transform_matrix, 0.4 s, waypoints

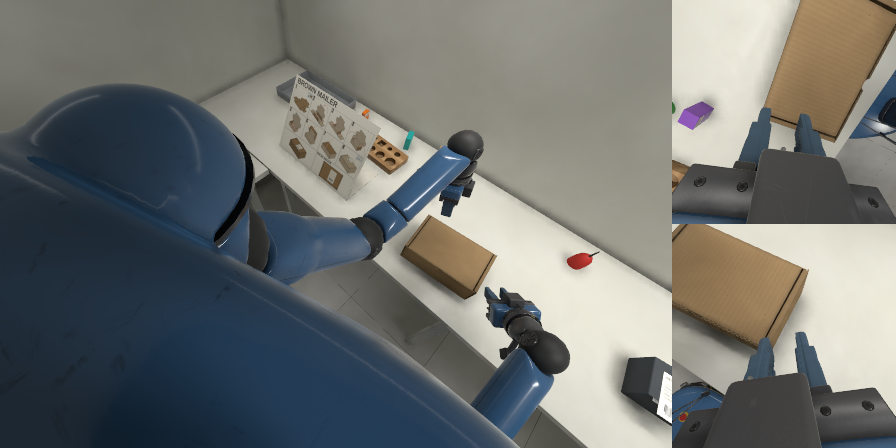R 504 -156 140, 63 31 -72, 58 -79 17, 27. L 623 77 192, 4 -20 -98, -98 -21 0, 30. Base. Camera 80 45 841, 37 33 -87, 66 -75 0
right matrix: 0.515 0.584 0.628 0.504 0.527 -0.793 0.306 -0.156 0.676 0.173 -0.716 0.140; gripper: 0.027
left matrix: 0.210 -0.977 0.039 0.623 -0.956 -0.213 -0.201 0.077 0.205 0.005 -0.979 0.192; gripper: 0.030
base: 0.000 0.000 0.000

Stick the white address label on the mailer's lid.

right matrix: 0.674 0.287 0.681 0.499 0.134 -0.954 0.269 -0.252 0.727 -0.090 -0.681 0.139; gripper: 0.031
left matrix: 0.036 -0.994 0.103 0.617 -0.999 -0.036 0.005 0.064 -0.001 -0.103 -0.995 0.208; gripper: 0.028
